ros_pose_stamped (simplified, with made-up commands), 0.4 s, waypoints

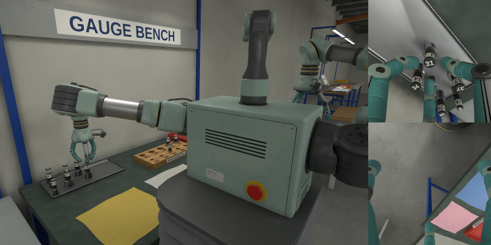R 453 -21 1181, 0 0 -100, 0 100 0, 142, tips 0 -82 147, 71 41 147, -71 41 147. L -89 715 958, 0 0 -100, -26 -97 0, 36, tips 0 26 146, 23 -13 147, -22 -13 146. Base. Camera -482 -213 1372, 73 63 -26, 65 -76 0
right_pose: {position: {x: 0.4527, y: -0.0210, z: 1.1810}, orientation: {x: -0.001, y: -1.000, z: 0.000, w: 0.001}}
right_gripper: {position: 0.1421}
right_thumb: {thumb_x: 0.0000, thumb_y: -0.0818, thumb_z: 0.1467}
right_index: {index_x: 0.0707, index_y: 0.0408, index_z: 0.1467}
right_middle: {middle_x: -0.0707, middle_y: 0.0408, middle_z: 0.1467}
left_pose: {position: {x: -0.0887, y: 0.7153, z: 0.9575}, orientation: {x: 0.991, y: -0.132, z: 0.003, w: 0.001}}
left_gripper: {position: 0.0364}
left_thumb: {thumb_x: 0.0000, thumb_y: 0.0262, thumb_z: 0.1463}
left_index: {index_x: 0.0227, index_y: -0.0130, index_z: 0.1468}
left_middle: {middle_x: -0.0225, middle_y: -0.0133, middle_z: 0.1462}
base: {forward: 0.0000, left: 0.0000, turn_left: 0.000}

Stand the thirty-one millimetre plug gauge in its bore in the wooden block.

right_pose: {position: {x: 0.4526, y: -0.0208, z: 1.1813}, orientation: {x: -0.001, y: -1.000, z: 0.001, w: 0.001}}
left_pose: {position: {x: -0.0880, y: 0.7131, z: 0.9245}, orientation: {x: 0.991, y: -0.132, z: 0.003, w: 0.001}}
left_thumb: {thumb_x: 0.0000, thumb_y: 0.0263, thumb_z: 0.1462}
left_index: {index_x: 0.0225, index_y: -0.0130, index_z: 0.1467}
left_middle: {middle_x: -0.0225, middle_y: -0.0134, middle_z: 0.1462}
base: {forward: 0.0000, left: -0.0001, turn_left: 0.000}
